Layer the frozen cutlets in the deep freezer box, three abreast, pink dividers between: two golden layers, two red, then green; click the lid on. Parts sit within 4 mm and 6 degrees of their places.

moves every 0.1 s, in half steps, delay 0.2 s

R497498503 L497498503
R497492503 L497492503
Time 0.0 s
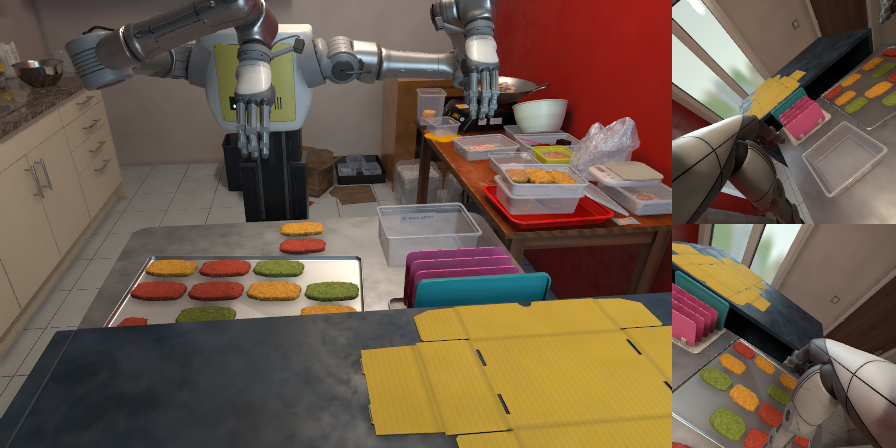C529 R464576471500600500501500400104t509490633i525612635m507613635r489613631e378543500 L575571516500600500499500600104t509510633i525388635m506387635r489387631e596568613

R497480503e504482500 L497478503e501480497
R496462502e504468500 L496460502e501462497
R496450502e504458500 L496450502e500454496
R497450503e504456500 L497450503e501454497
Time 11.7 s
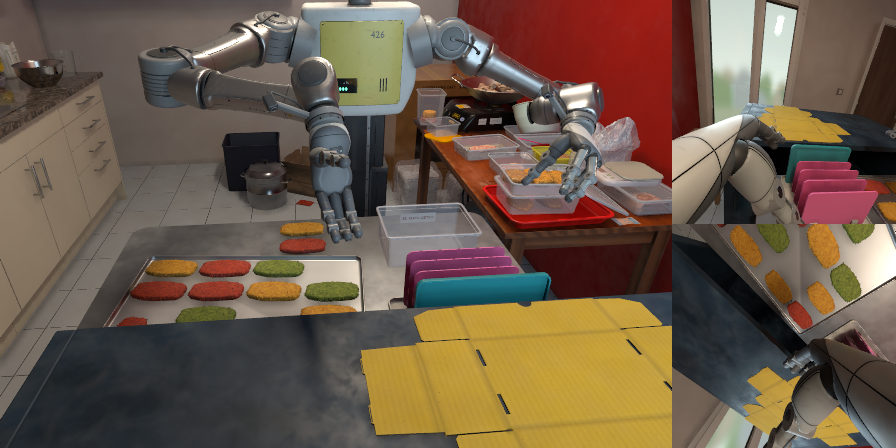C529 R498579404523512403500599512104t509490633i525612635m506613635r489613631e414549492 L599593455434568468472518594104t509510633i526388635m506387635r489457572e659587574

R420560546565526516500e522462490 Le499498494
R431544556563522513500e522464490 Le500498496
R443532564560518510500e519468493
R456518567558514506500e521472493
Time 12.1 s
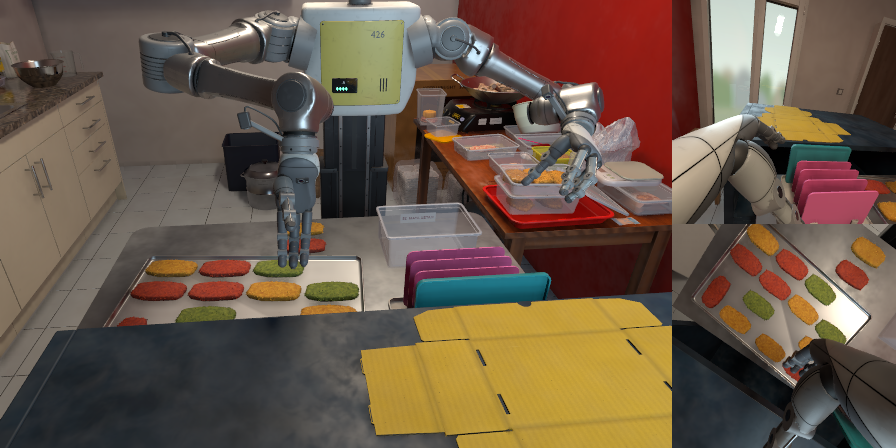C529 R478599410500556417492583556104t509490633i525612635m506613635r489613631e416541491 L598593455434568468472518594104t509510633i526388635m506387635r489457572e659587574

R465506567554512503500e521476493
R473498565550510499500e517476494
R481492564547508496500e517480494
R489484558543506493500e517484494
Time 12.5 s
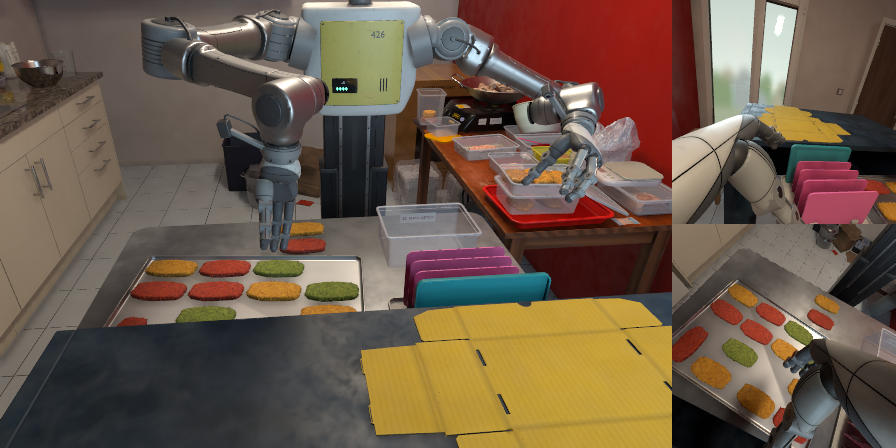C529 R468605424489584446496554584104t509490633i525612635m506613635r489613631e418535491 L599593455434568468472518594104t509510633i526388635m507387635r489457572e659587574

R494480554539504493500e517484494
R498478547534502493500e517486494
R501476541531502490500e517486494
R501476535526502490500e514488496
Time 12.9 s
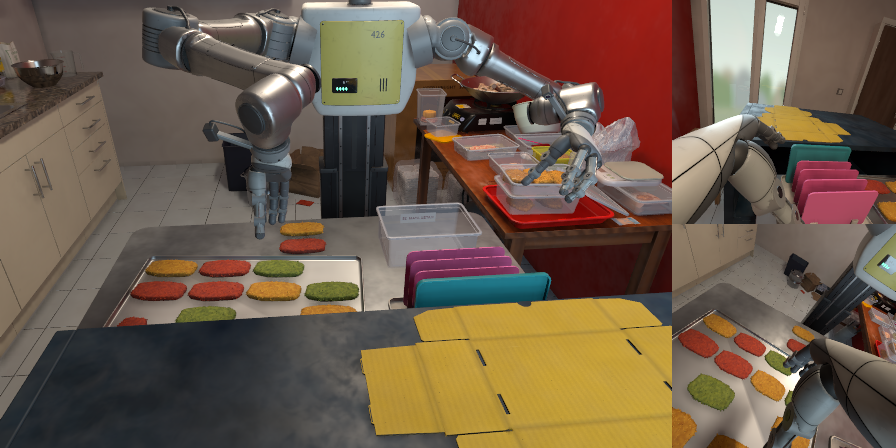C529 R465603437491596474501526597104t509490633i525612635m506613635r489613631e419531490 L599593455434568468472518594104t509510633i526388635m506387635r489457572e659587574

R502478528521502493500e512494497
R502482523517500494500e512498497
R502486519513500494500e511500495
R500488513509500496500e511498495
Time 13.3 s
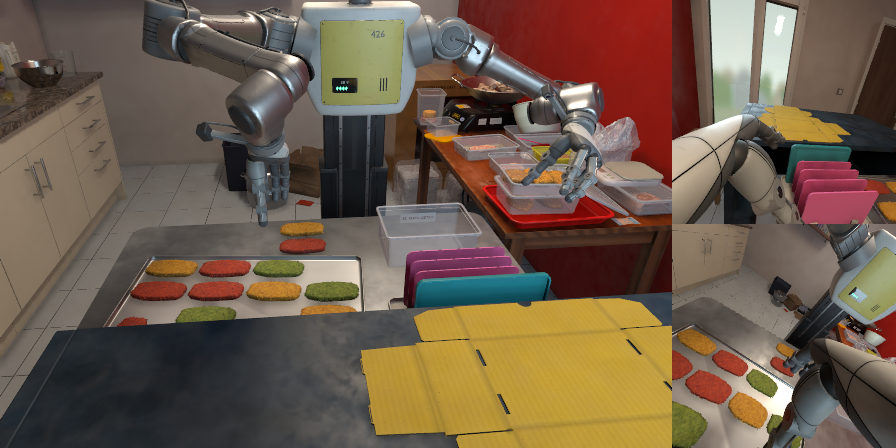C529 R466599445497600493503507600104t509490633i525612635m506613635r489613631e420527490 L599593455434568468472518594104t509510633i526388635m506387635r489457572e659587574

R500492509
R498496505502500499500
hold
hold
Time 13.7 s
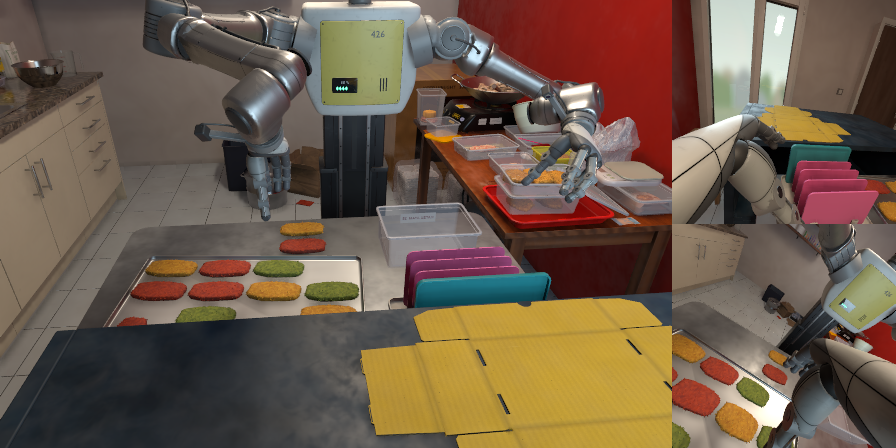C529 R467597448500600500503500600104t509490633i525612635m506613635r489613631e421526490 L599593455434568468472518594104t509510633i526388635m506387635r489457572e659587574

hold
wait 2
R496498506
hold
hold
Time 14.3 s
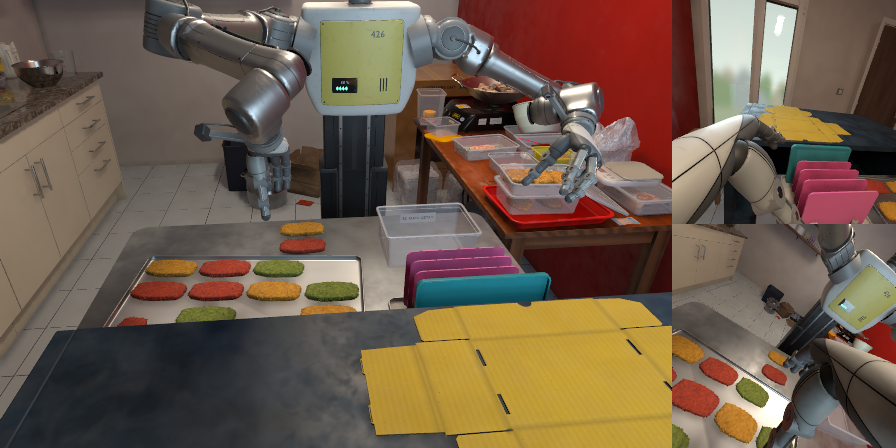C529 R467597448500600500503500600104t509490633i525612635m506613635r489613631e421526490 L599593455434568468472518594104t509510633i526388635m506387635r489457572e659587574

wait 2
Rr500497500
Rr499473500
Ri501500500r499442481
Rr500440454
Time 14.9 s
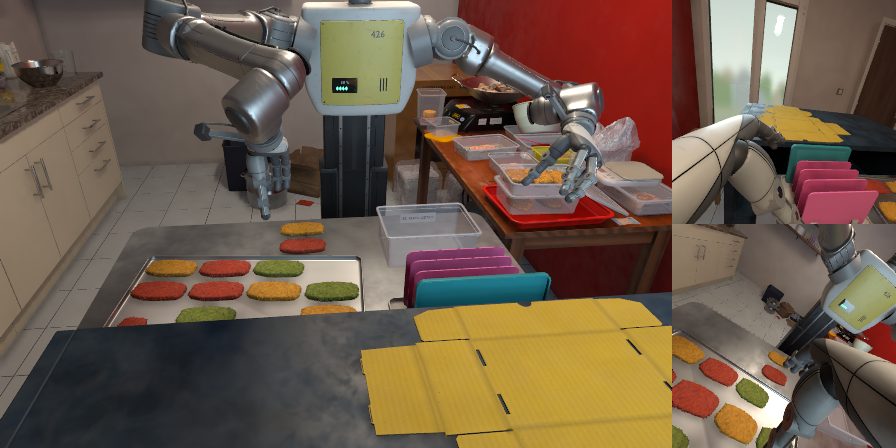C529 R467597449500600500503500600104t509490633i525612635m506613635r489610632e421526491 L599593455434568468472518594104t509510633i526388635m506387635r489457572e659587574

Rr501466447
Rr502489467
hold
Rr501500494
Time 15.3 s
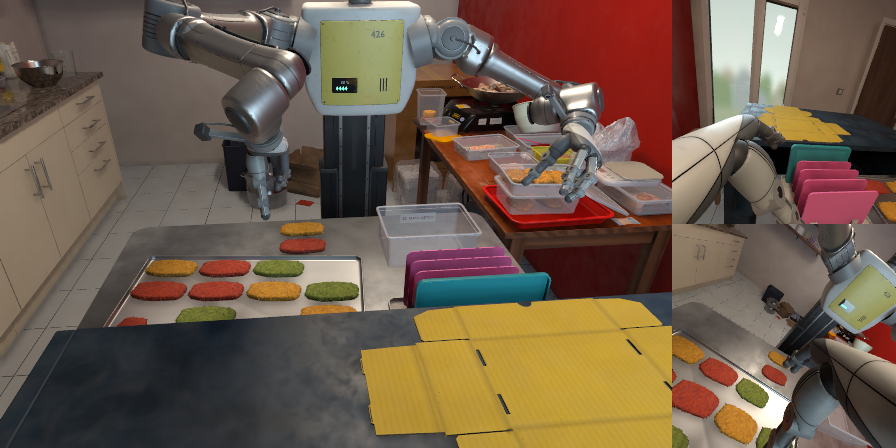C529 R467597449500600500503500600104t509490633i526612635m506613635r488545587e421526491 L599593455434568468472518594104t509510633i526388635m506387635r489457572e659587574

R499502503t501504501i500497501m500498500r500501495 L496502502t501496501i500503501m500502500
R496522502t501507501i500494501m500494500 L491516495t501493501i500506501m500506500
R496548502t502510500i500491500m500491500 L485536487t502490500i500509500m500509500
R494574501502500499500t502510500i500491499m500490500 L479556479t502490500i500510500m500510500
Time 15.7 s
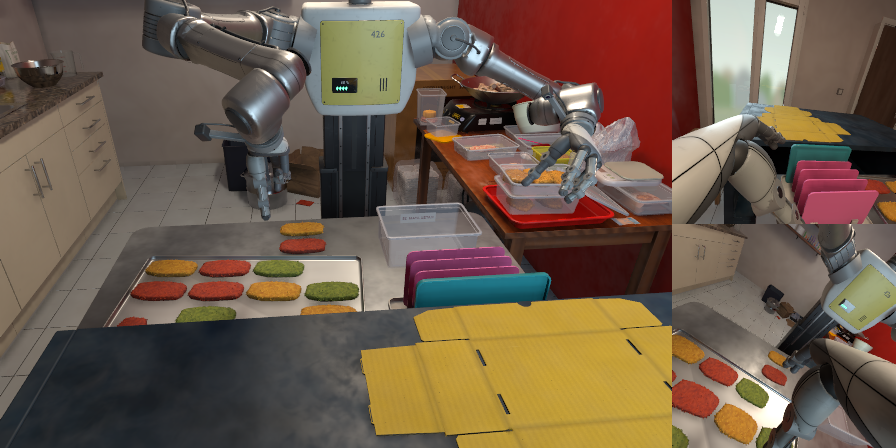C529 R467597449500600500503500600102t509493634i526610636m506611635r490544572e421526491 L598594454435568468472518594102t509507634i526389635m506389635r489457572e659587574

R494592501t502510500i500491499m500490500e515556489 L476568472t502490500i500509499m500510500
R492604502502502499500t501505500i500491500m500490500e519558489 L473580471t502490500i500509500m500510500
R495606503t501504500i500494500m500495500e524562489 L471582471t502490500i500510500m500510500e475536483
R494598501500500500500t501504500i500496500m500495500e524564491 L471574476t502490500i500510500m500511500e456552476
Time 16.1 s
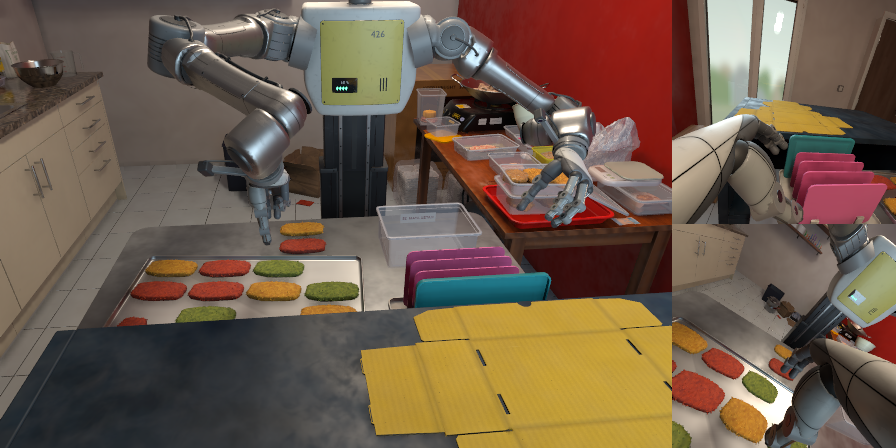C529 R466611448500600501503499600079t511504634i526599635m506600635r489543571e422535489 L595604450434568468473518594079t511496634i526401636m506400635r489457572e654595571

R495584503t500506500i500497500e525560493 L473558479t502490500i500511500m500511500e451556481
R497566503500500500500t501519499i499490500m500491499r500500497e522548496 L473544490t502491500i500511500m500511500e458544486
R497546503t500501500i500499500m500499500r499500500 L478526495497500499500t501491500i500511500m500510500e475524489
R497528503t499495500i500503500r500500501 L485516500t501491500i500510500m500510500e483516492
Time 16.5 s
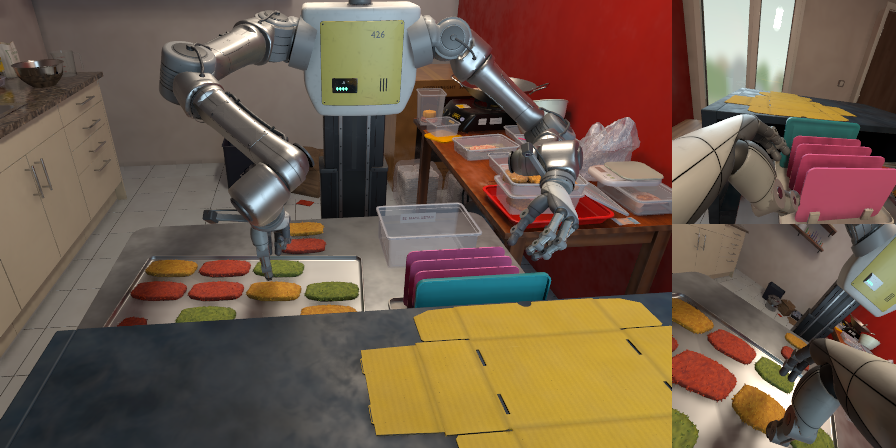C529 R465634448500600503504497600063t512512634i526591635m506592635r489543571e426547488 L589621444434568468473518595049t513481634i526417636m506416635r489457572e645606567

R497512503 L492506502t501491500i500510500m500510500e490510492
R499502503 L496500502500500500500t501491500i500506500m500505500e495504494
R499500503 Lt500497500i500505500m500505500e497500493
Lt500497500m500504500
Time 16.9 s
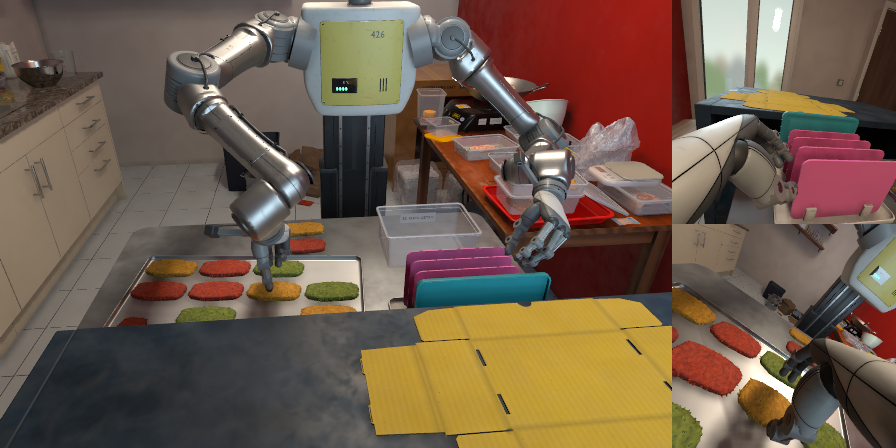C529 R465639448500600503504497600064t512511634i525591635m506591635r489543571e427552487 L586624443434568468473519594025t515470634i526430636m506429635r489457571e642609567

Lt500500499m500501500
Lt501488497i499507498m500505498r500500498
Re499524503 Lt500498501i500501500m500501500r501500500
Re491544509 Lt500494499i499504499m500504499r500500499
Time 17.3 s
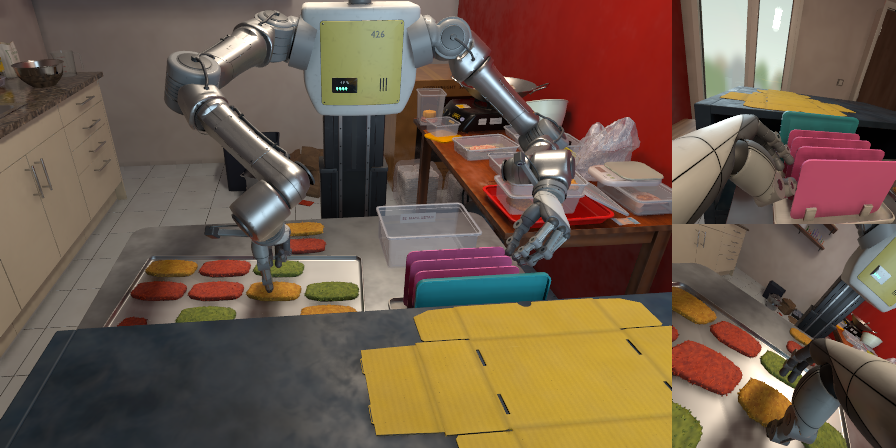C529 R465639448500600503504497600064t512511634i525592635m506591635r489544571e427552487 L586624443434568468473519594017t516466634i526434636m506432635r489457571e642610567

Re490556511 Lt501485495i499507498m500508497r500500497
Re494554511 Lt499503501i500497501m500499501r500500501
Re499554512 Lr500500502
Re502544510 Li501494501
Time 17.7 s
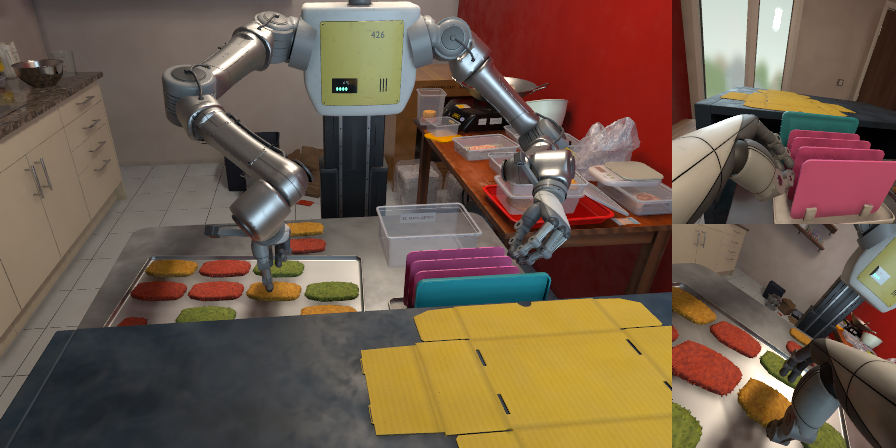C529 R465639448500600503504497600065t512511634i525592635m506591635r489544571e425558489 L586624443434568468473519594000t518454631i525441634m506440633r489457569e642610567

hold
Lt500501500
hold
hold
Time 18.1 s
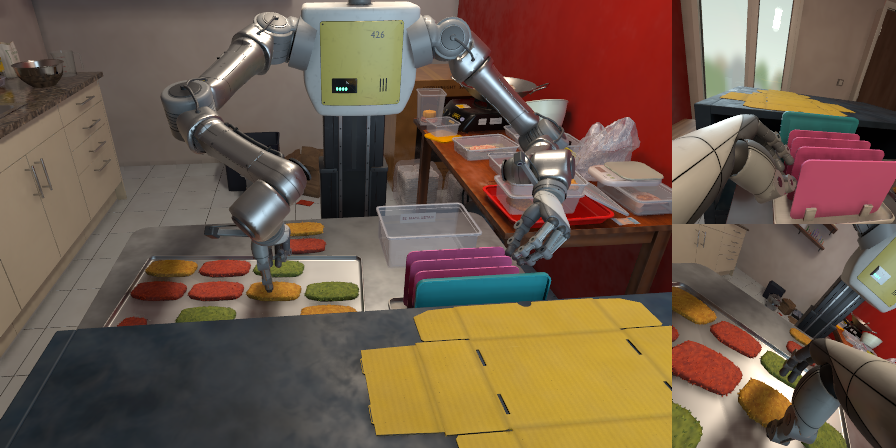C529 R465639448500600503504497600065t512511634i525592635m506591635r489544571e423566491 L586624443434568468473519594015t516465635i526434635m506434636r489457571e642610567

hold
R499514503e515502495
R501528502e520500495
R501534502e522510496
R498532501498502501500e519514498
R499530503
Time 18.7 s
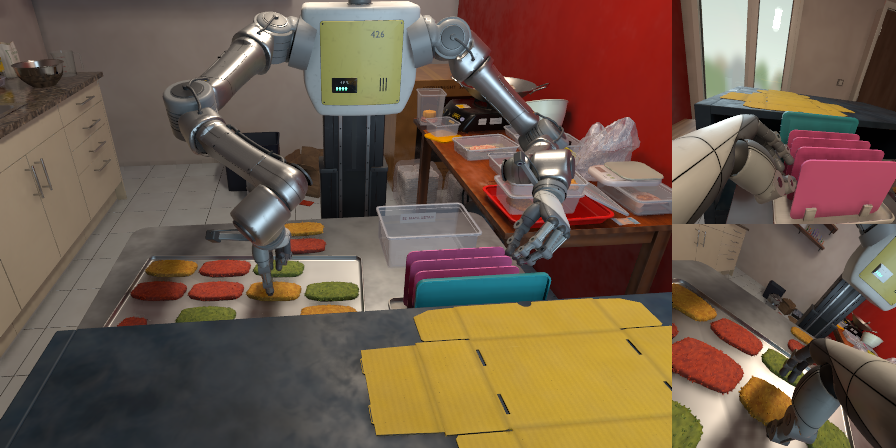C529 R465641448500600503504497600065t512511634i525592635m506591635r489544571e425566491 L586624443434568468473519594015t516465634i526434635m506434636r489457571e642610567

R499524503
hold
R497506503
hold
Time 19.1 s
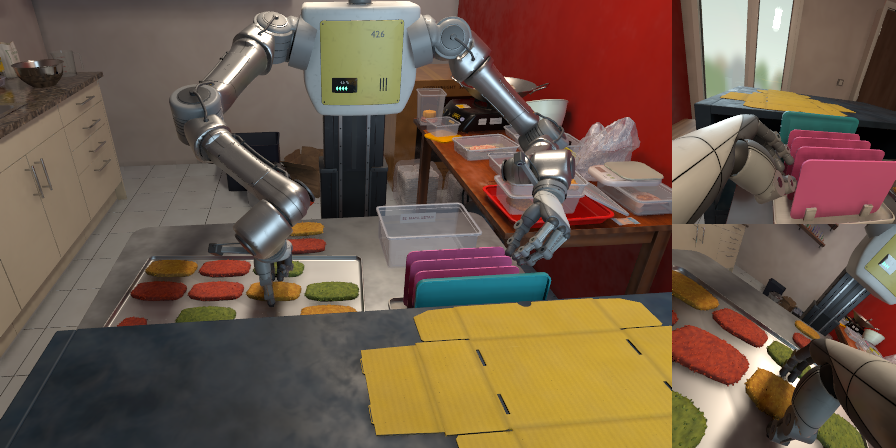C529 R465649448500600502505498600064t512511634i525592635m506591635r489544571e427569491 L586624443434568468473519594015t516465634i526434635m506434636r489457571e642609567

hold
Rt501504500i500496500m500497500
R497504503t501506500i500495500m500495500
Ri500495500
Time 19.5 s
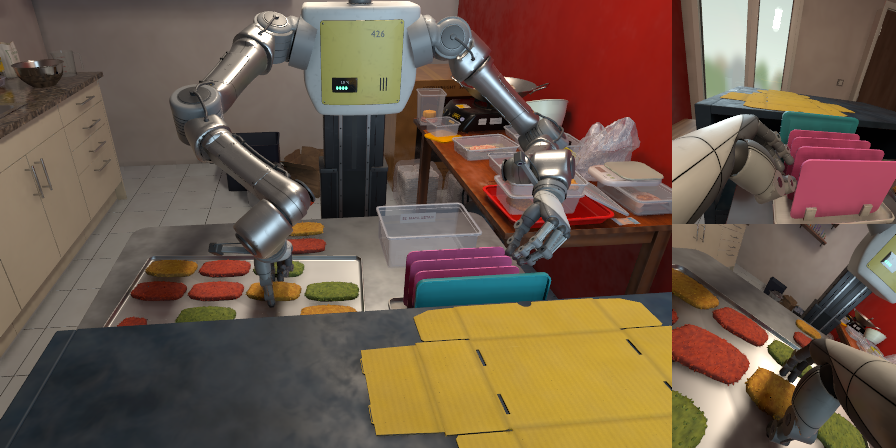C529 R465649448500600501505499600064t512511634i525592635m506591635r489544571e427569491 L586624443434568468473519594015t516465634i526434635m506434636r489457571e642609567

Ri500495500m500495500
Ri500495500m500495500
Ri500495500m500495500
Rt500502500i500499500m501500500
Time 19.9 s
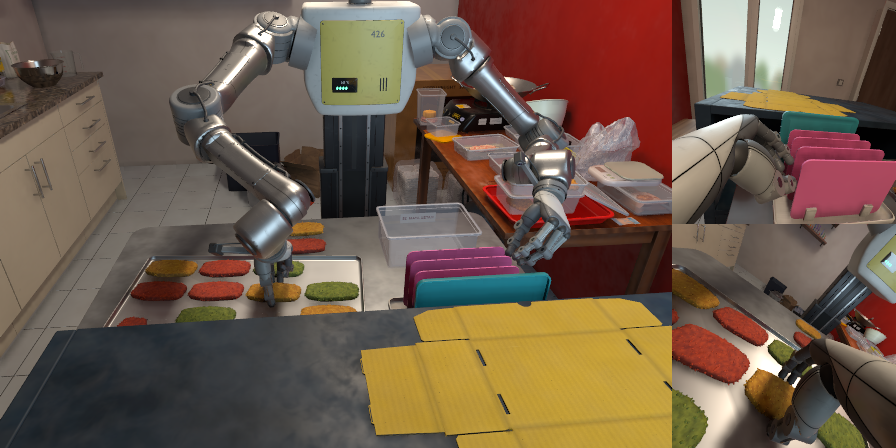C529 R465649448500600501505499600058t512511634i525585635m506586635r489544571e427569491 L586624443434568468473519594015t516465634i526434635m506434636r489457571e642609567

Rt501517498i499494499m500493498r500500498
Rt503533494i499486497m500486496r500500497
Rt504544489i498480496m499481494r500500497
Rt504544489r500500497
R498502505t505545488i498480496m499481495r500500497
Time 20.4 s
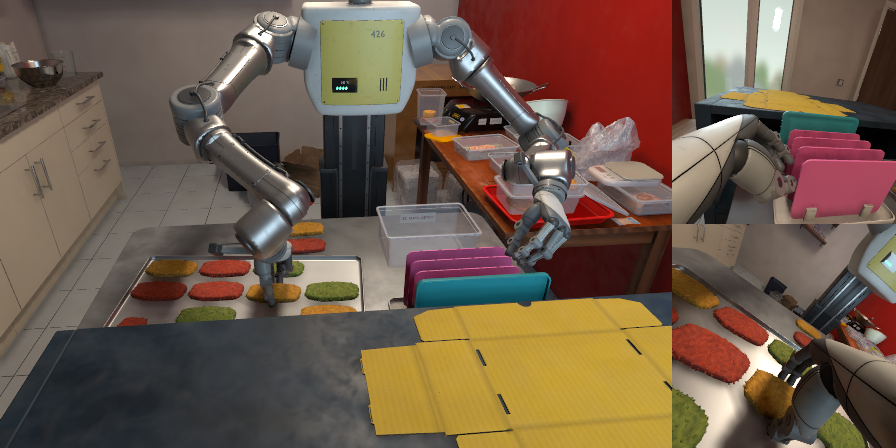C529 R465649448500600501505499600054t512512634i525582635m507583635r489544569e427569491 L586624443434568468473519594015t516465634i526434635m506434636r489457571e642609567

R498500505t504545488r500500497
R498498505t504545488r500500497
R498486505t504544488i499479496r500501497
R498466505t504544488m500480494r500501497
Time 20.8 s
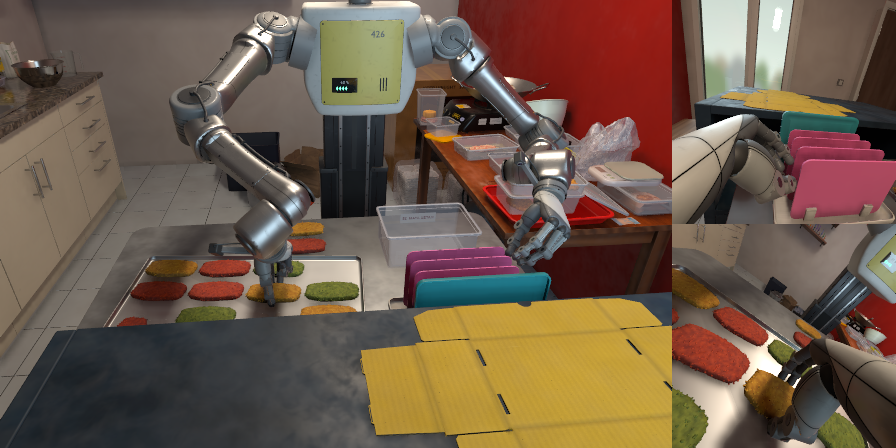C529 R466649448500600501505499600053t512513634i525583635m506583635r489544565e427569491 L586624443434568468473519594015t516465634i526434635m506434636r489457571e642609567

R503448507500502500500t504544488
R512436512500506500500t504544488r500501498
R521438517500510500500t504544488
R531446523502516499500t504544487i497479495r499501499e488472499
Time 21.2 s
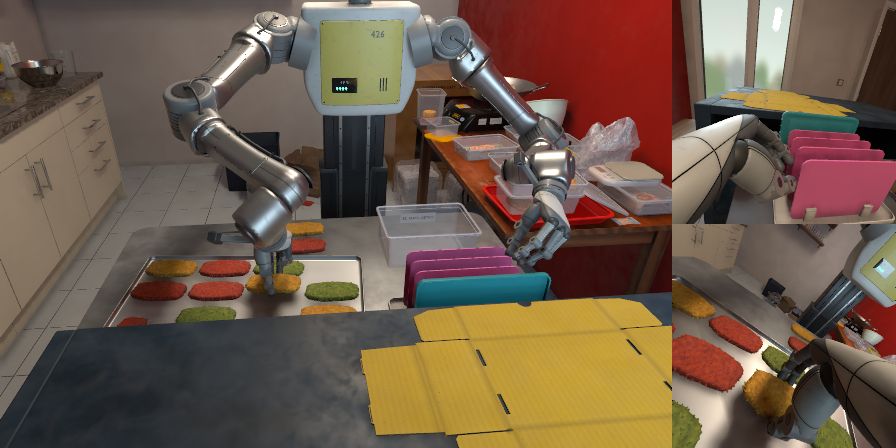C529 R466642449500600502506499600053t513514634i526582635m507583635r489545562e424566491 L586624443434568468473519594015t516465634i526434635m506434636r489457571e642609567

R544456533502522499500t504544487r499501499
R559464541502528499500t504544488
R569470550499534498500t504544488
R576474555501538497500t500518493i499486497m499487497
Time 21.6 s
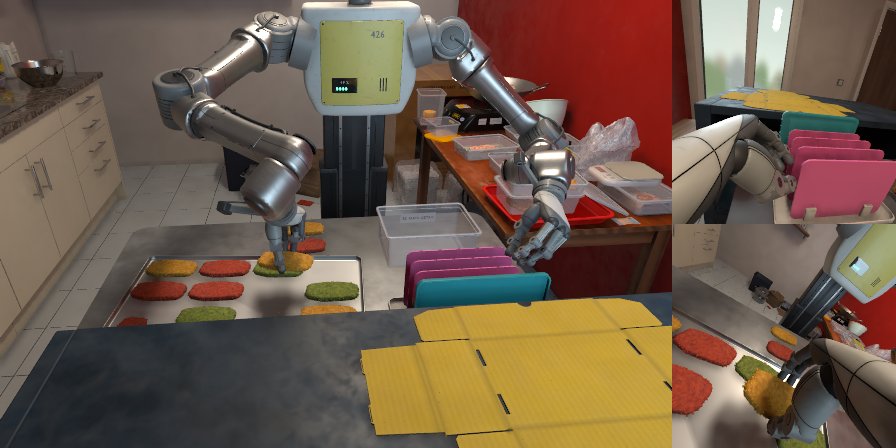C529 R474631454500600502518498598029t515530632i525574634m507575633r489546560e420560491 L586624443434568468473519594015t516465634i526434635m506434636r489457571e642610567

R581474555501540497500t499509497i499488497m500489498e489498505
R566480547502534499500t496478510i502508504m501510506r501497512e495496503
R533490524t496482509i502506503m501510507e500498500
R510498507501506497500t497488507i501502502m500505505
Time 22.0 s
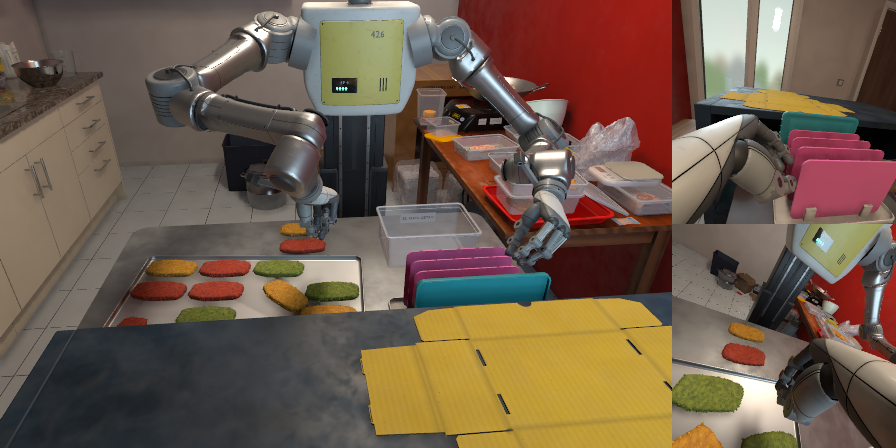C529 R490626464500600501544499590000t520553626i524562633m506557629r489546560e417559493 L586624443434568468473519594015t516465634i526434635m506434636r489457571e642609567

Rt500501502i500496500m500497501r500500502
Rt501505500i500495500m500495500
Rt501505500i500496500m500495500
Rt501504500i500496500m500495500
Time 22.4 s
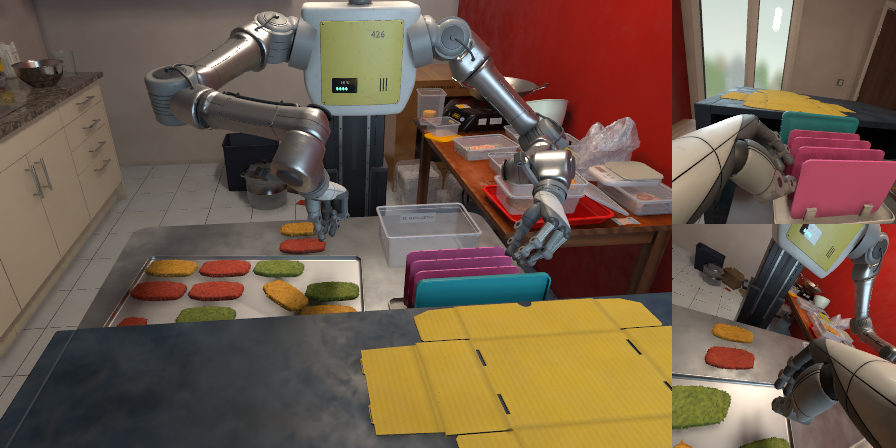C529 R493625466501600502548498588010t517538634i525565635m507565635r489543572e416559493 L586624443434568468473519594015t516465634i526434635m506434636r489457571e642610567

Rt500502500m500498500
R491502495500504500500t499493500i500504500m500505500
R476506482500508500500t498489500i500508500m500509500
R461514467500514500500t498487500i500511500m500511500
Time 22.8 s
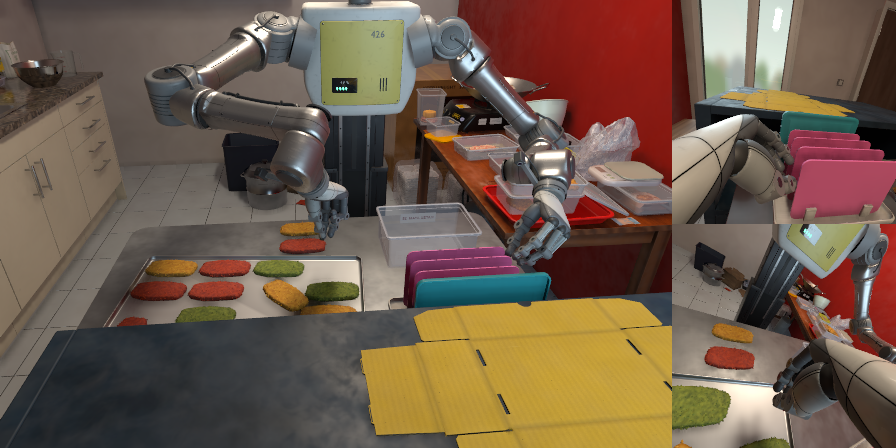C529 R493625466501600502548498588000t517543634i525560635m507560635r489543572e416559493 L586624443434568468473519594015t516465634i526434635m506434636r489457571e642610567

R449518455500520500500t498488500i500511500m500511500
R441522448500524500500t498489500i500511500m500511500
R436524442500524500500t498489500i500511500m500511500
R440528446498522501500t498489500i500510500m500511500
